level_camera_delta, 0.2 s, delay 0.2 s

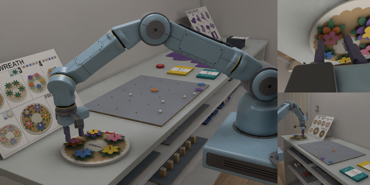R -243 517 1011, 1 100 0, 67 -1 74, 43. Base. Camera 563, -1 34 94, 100 3 0

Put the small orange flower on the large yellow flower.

R533473559500498500500 B500500500
